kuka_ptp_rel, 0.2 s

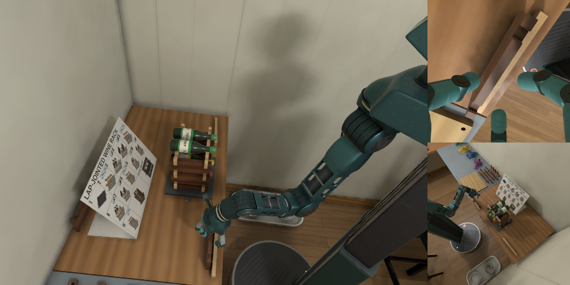R joints -65 8 110 -14 -81 -160, 271 347 118, 0 0 -100, -73 -68 1, 47, tips 0 -32 153, 28 16 152, -27 16 152. Torso joints 773. Base. Camera 18 706 1026, 47 -53 -71, -68 -73 10

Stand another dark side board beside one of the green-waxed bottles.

PTP_REL {A1 0.06, A2 -1.48, A3 -2.99, A4 -0.13, A5 4.82, A6 1.22}
GRIP(41.0)
SET_thumb({thumb_x 0.0, thumb_y 5.7, thumb_z -0.2})
SET_index({index_x -4.1, index_y -2.5, index_z -0.1})
SET_middle({middle_x 4.8, middle_y -2.9, middle_z -0.4})
